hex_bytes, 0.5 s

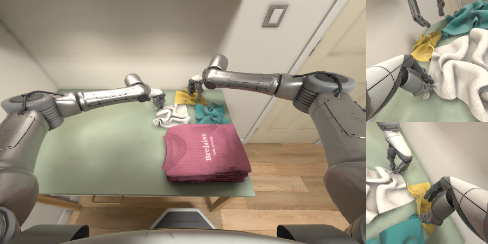R 68 464 612, 0 100 0, -62 0 78, 42, tips 14 22 134, 25 79 135, 7 80 135, -11 80 131. L -142 545 600, 0 100 0, -71 0 -70, 0, tips 17 -39 135, 26 -54 136, 9 -55 136, -11 -52 132. Base. Head 0 49. Camera 1327, 0 76 65, 100 0 0

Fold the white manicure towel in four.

8FE8D68BD7FE7FA75F99C80080080080080080080080080080080080077488F78C800800800FFF800800800800800800800800800800800800800800800800800
